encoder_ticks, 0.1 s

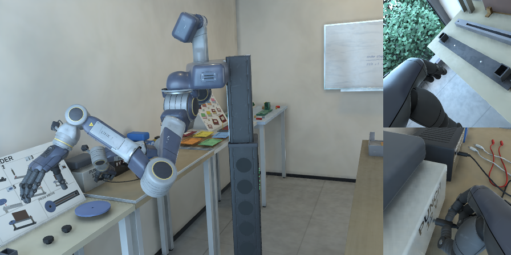R joints -20 39 -14 52 -38 -101 147, 579 -148 34, 50 -18 -85, -34 -94 0, 0, tips 18 36 106, 18 57 108, 7 45 64, -10 43 56, -22 41 51. L joints 79 58 -56 102 29 -98 47, 443 511 242, 7 -1 -100, -58 -81 -4, 96, tips 15 12 123, 21 -106 124, 4 -106 125, -13 -107 122, -28 -104 102. Torso joints 590. Base. Camera -167 1441 610, 17 -96 -20, -98 -16 -7
1825,2488,1887,2636,1619,902,3721,0,18,36,106,18,57,108,7,45,64,-10,43,56,-22,41,51,2945,2711,1413,3209,2373,932,2581,96,15,12,123,21,-106,124,4,-106,125,-13,-107,122,-28,-104,102,590,0,0,2048

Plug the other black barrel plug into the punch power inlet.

1826,2503,1890,2613,1620,914,3724,0,21,56,93,23,37,94,7,45,63,-10,43,56,-22,41,52,2943,2712,1413,3207,2372,933,2581,96,15,12,123,21,-106,124,4,-106,125,-13,-107,122,-28,-104,102,590,0,0,2048
